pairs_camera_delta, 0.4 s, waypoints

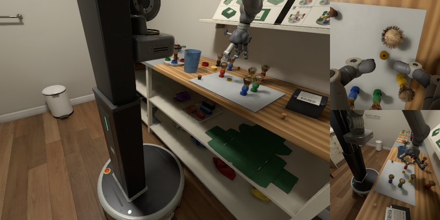R 408 -307 938, -10 77 62, 80 -31 52, 32, tips 0 -29 158, 30 123 158, 0 26 160, -30 123 159. Base. Camera 1226, 3 -84 -55

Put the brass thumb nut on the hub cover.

position x=+15 y=+69 z=+22 rotation rx=-0.1 ry=+3.7 rz=+2.9 thumb thumb_x=+0 thumb_y=+0 thumb_z=+0 index index_x=+0 index_y=+2 index_z=-2 middle middle_x=+0 middle_y=+0 middle_z=+0 ring ring_x=+0 ring_y=+3 ring_z=-3 | base forward=+0 left=+0 turn_left=+0.0
